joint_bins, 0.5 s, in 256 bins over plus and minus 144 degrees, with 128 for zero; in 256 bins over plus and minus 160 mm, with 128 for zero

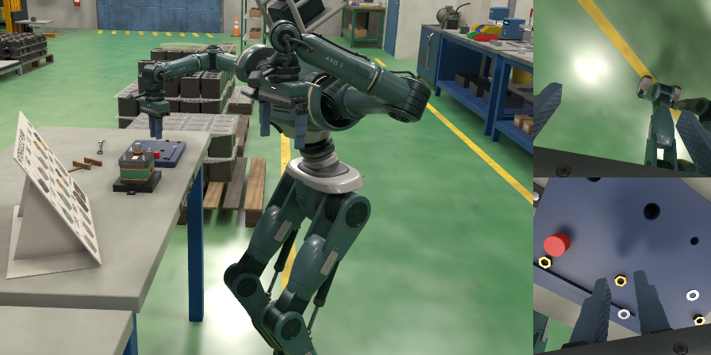R joints 71 91 -76 117 -91 86 12, 342 -421 83, 0 1 -100, 26 -97 -1, 24. L joints 150 79 -122 103 106 -115 31, 350 438 294, 0 1 -100, 12 -99 -1, 110. Torso joints 388. Base. Camera 970 1476 623, -46 -82 -33, -88 48 3

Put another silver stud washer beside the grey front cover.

124 136 125 122 129 120 114 55 128 128 128 128 128 128 128 255 128 128 128 128
